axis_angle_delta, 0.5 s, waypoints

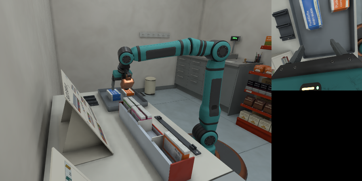R 507 -414 123, -9 -32 -94, -94 34 -2, 88. Base. Camera 1144 365 455, -67 -67 -33, -72 70 3

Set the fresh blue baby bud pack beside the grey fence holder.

position: -3.7 -11.3 -2.6; rotation: -0.47 0.71 0.53 2.0
base: 0.0 0.0 0.0
